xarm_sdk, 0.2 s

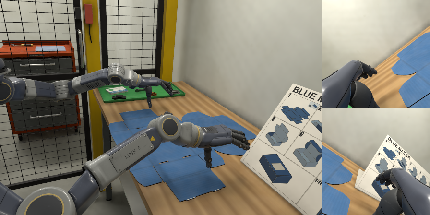R 802 -152 925, 54 3 -84, 84 5 55, 96, tips 15 -15 122, 21 99 125, 4 100 125, -12 102 122, -28 99 105. L 712 297 925, 49 6 -87, -86 -10 -50, 96, tips 15 14 122, 21 -97 127, 4 -99 125, -13 -101 122, -28 -100 105. Base. Camera 453 -671 1321, 24 88 -40, 97 -24 6
right.set_servo_cartesian([801.9, -151.5, 925.3, 146.9, 0.0, 93.4])
right.set_gripper_position(850)
right.move_thumb(14.7, -15.3, 121.8)
right.move_index(20.9, 99.2, 125.5)
right.move_middle(4.0, 100.3, 125.4)
right.move_ring(-12.5, 101.5, 121.8)
right.move_little(-28.1, 98.5, 105.4)
left.set_servo_cartesian([712.0, 297.0, 925.2, -150.1, 0.1, -83.4])
left.set_gripper_position(850)
left.move_thumb(15.1, 14.3, 122.1)
left.move_index(20.8, -97.2, 126.8)
left.move_middle(4.0, -98.9, 125.1)
left.move_ring(-12.5, -101.4, 121.7)
left.move_little(-28.0, -99.5, 104.9)
base.move(0.0, 0.0, 0.0)

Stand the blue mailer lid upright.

right.set_servo_cartesian([804.2, -151.3, 921.5, 146.9, 0.0, 93.4])
right.set_gripper_position(727)
right.move_thumb(14.7, -1.6, 124.2)
right.move_index(20.9, 92.9, 125.4)
right.move_middle(3.9, 91.9, 124.9)
right.move_ring(-12.5, 89.7, 121.7)
right.move_little(-27.6, 93.8, 107.5)
left.set_servo_cartesian([713.6, 297.5, 922.0, -150.1, 0.1, -83.4])
left.set_gripper_position(732)
left.move_thumb(15.2, 3.5, 124.1)
left.move_index(21.0, -92.3, 125.0)
left.move_middle(4.0, -92.2, 124.9)
left.move_ring(-12.5, -89.6, 121.7)
left.move_little(-27.5, -93.7, 107.5)
base.move(-0.1, -0.2, 0.0)
